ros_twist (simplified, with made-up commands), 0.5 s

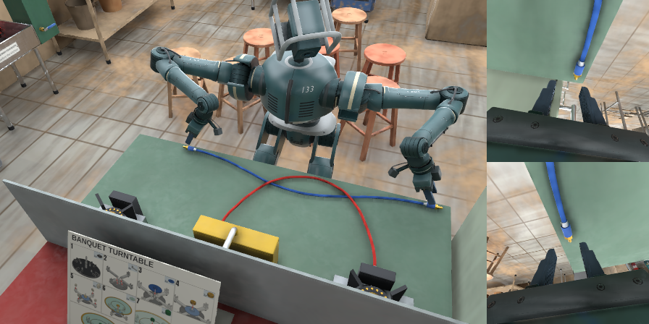R 287 -350 70, 0 -46 -89, 100 0 0, 40. L 302 534 80, 1 49 -87, -100 5 2, 40. Base. Camera 1233 281 1033, -65 -28 -71, -36 93 -4

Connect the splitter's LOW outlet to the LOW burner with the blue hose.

right_twist: {linear: {x: 0.000, y: 0.000, z: 0.000}, angular: {x: 0.00, y: 0.00, z: 0.00}}
right_gripper: {position: 0.040}
left_twist: {linear: {x: -0.031, y: 0.014, z: -0.019}, angular: {x: -0.07, y: -0.01, z: 0.10}}
left_gripper: {position: 0.040}
cmd_vel: {linear: {x: 0.000, y: 0.000}, angular: {z: 0.000}}
